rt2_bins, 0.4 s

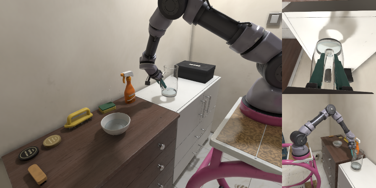R 792 -214 920, -6 -61 -79, 99 -11 1, 21. Camera 222 614 1367, 61 -65 -45, -74 -67 -4

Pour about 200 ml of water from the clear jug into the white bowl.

0 130 123 104 125 129 128 255
